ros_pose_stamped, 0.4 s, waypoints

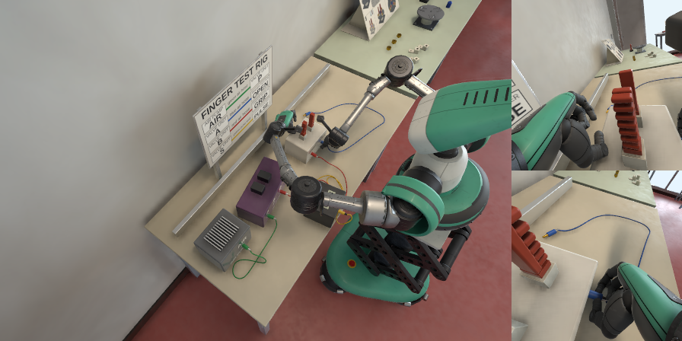R 469 -28 36, 37 18 -91, -4 -98 -21, 0, tips 16 36 105, 18 58 108, 6 45 63, -10 43 56, -22 41 51. L 608 9 107, -15 -49 -86, -53 77 -35, 11, tips 18 -29 106, 17 -66 108, 7 -44 74, -10 -40 66, -21 -39 60. Base. Camera 109 786 1185, 38 -38 -85, -76 -65 -5
right_pose: {position: {x: 0.4691, y: -0.0281, z: 0.0355}, orientation: {x: -0.977, y: 0.040, z: -0.185, w: 0.101}}
right_gripper: {position: 0.0003}
right_thumb: {thumb_x: 0.0157, thumb_y: 0.0359, thumb_z: 0.1055}
right_index: {index_x: 0.0184, index_y: 0.0575, index_z: 0.1079}
right_middle: {middle_x: 0.0064, middle_y: 0.0448, middle_z: 0.0629}
right_ring: {ring_x: -0.0100, ring_y: 0.0430, ring_z: 0.0562}
right_little: {little_x: -0.0218, little_y: 0.0415, little_z: 0.0510}
left_pose: {position: {x: 0.6079, y: 0.0088, z: 0.1073}, orientation: {x: 0.250, y: -0.931, z: 0.224, w: 0.142}}
left_gripper: {position: 0.0107}
left_thumb: {thumb_x: 0.0181, thumb_y: -0.0290, thumb_z: 0.1059}
left_index: {index_x: 0.0173, index_y: -0.0657, index_z: 0.1082}
left_middle: {middle_x: 0.0066, middle_y: -0.0437, middle_z: 0.0743}
left_ring: {ring_x: -0.0098, ring_y: -0.0403, ring_z: 0.0661}
left_little: {little_x: -0.0214, little_y: -0.0390, little_z: 0.0596}
base: {forward: 0.0000, left: 0.0000, turn_left: 0.000}

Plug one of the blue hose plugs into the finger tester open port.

right_pose: {position: {x: 0.4793, y: -0.0246, z: 0.0387}, orientation: {x: -0.958, y: 0.058, z: -0.174, w: 0.219}}
right_gripper: {position: 0.0000}
right_thumb: {thumb_x: 0.0213, thumb_y: 0.0587, thumb_z: 0.0900}
right_index: {index_x: 0.0235, index_y: 0.0349, index_z: 0.0915}
right_middle: {middle_x: 0.0064, middle_y: 0.0446, middle_z: 0.0633}
right_ring: {ring_x: -0.0101, ring_y: 0.0428, ring_z: 0.0560}
right_little: {little_x: -0.0214, little_y: 0.0415, little_z: 0.0510}
left_pose: {position: {x: 0.6080, y: 0.0075, z: 0.0969}, orientation: {x: 0.249, y: -0.930, z: 0.229, w: 0.144}}
left_gripper: {position: 0.0125}
left_thumb: {thumb_x: 0.0164, thumb_y: -0.0270, thumb_z: 0.1070}
left_index: {index_x: 0.0168, index_y: -0.0661, index_z: 0.1081}
left_middle: {middle_x: 0.0066, middle_y: -0.0438, middle_z: 0.0735}
left_ring: {ring_x: -0.0099, ring_y: -0.0405, ring_z: 0.0655}
left_little: {little_x: -0.0210, little_y: -0.0391, little_z: 0.0588}
base: {forward: 0.0002, left: 0.0000, turn_left: 0.000}
